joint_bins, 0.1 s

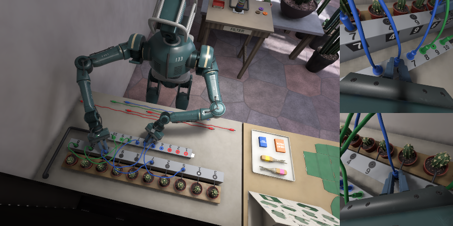R joints 96 50 -117 81 -74 24 -12, 642 -262 900, 59 38 -71, 55 -83 1, 13. L joints 75 22 -97 98 -145 49 60, 536 -46 860, 58 -43 -69, -59 -80 0, 13. Torso joints 368. Base. Camera 897 107 1919, -49 -4 -87, -18 98 6

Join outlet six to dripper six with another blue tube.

127 128 129 127 130 129 126 66 128 128 128 127 129 127 127 54 128 128 128 128
